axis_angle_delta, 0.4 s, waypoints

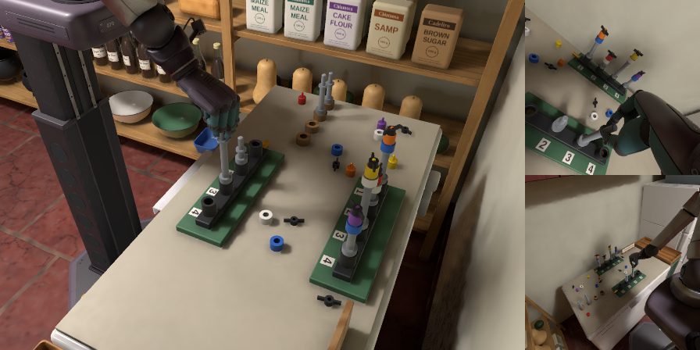R 446 -73 205, 4 -1 -100, 100 5 4, 2, tips 15 34 124, 16 56 126, 6 45 63, -10 43 56, -22 42 51. Base. Camera 870 -681 739, -36 66 -66, 88 48 0

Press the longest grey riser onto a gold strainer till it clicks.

position: 0.0 -0.1 0.1; gripper: 1.2; thumb: 0.0 -0.5 0.0; index: -0.1 0.9 -0.1; middle: 0.0 0.1 0.3; ring: 0.0 -0.3 0.3; little: 0.0 -0.1 0.3
base: 0.0 0.0 0.0
